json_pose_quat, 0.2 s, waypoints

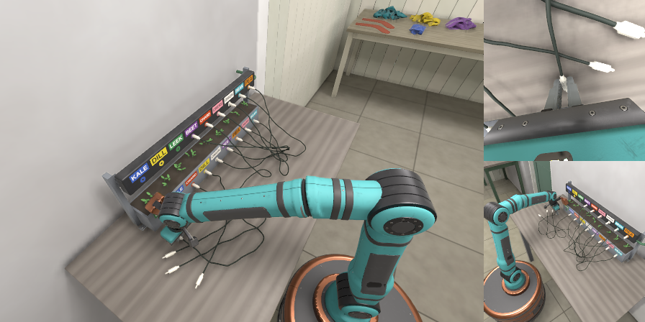R 600 404 15, 22 6 -97, -27 96 0, 12. Camera 128 497 833, 53 -45 -72, -66 -75 -2
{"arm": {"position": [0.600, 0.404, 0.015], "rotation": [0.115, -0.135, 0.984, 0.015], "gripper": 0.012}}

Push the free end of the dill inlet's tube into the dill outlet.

{"arm": {"position": [0.600, 0.404, 0.018], "rotation": [0.116, -0.135, 0.984, 0.015], "gripper": 0.000}}
